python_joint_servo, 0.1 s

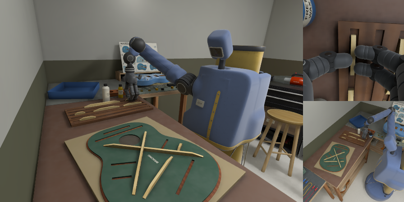R joints 158 62 -131 136 -82 36 72, 481 -361 18, 1 6 -100, 10 99 6, 2, tips 0 -13 158, 15 11 160, -15 12 159. Torso joints 345. Base. Camera 1038 541 377, -60 -73 -33, -78 62 3
arm.servo_j([2.766, 1.076, -2.283, 2.376, -1.439, 0.632, 1.259])
arm.gripper.move(0.002)
arm.move_thumb(0.000, -0.013, 0.158)
arm.move_index(0.015, 0.011, 0.160)
arm.move_middle(-0.015, 0.012, 0.159)
torso.move(0.345)
base.move(0.000, 0.000, 0.000)

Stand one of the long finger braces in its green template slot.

arm.servo_j([2.770, 1.072, -2.278, 2.372, -1.442, 0.641, 1.258])
arm.gripper.move(0.000)
arm.move_thumb(0.000, -0.006, 0.154)
arm.move_index(0.015, 0.004, 0.157)
arm.move_middle(-0.015, 0.005, 0.156)
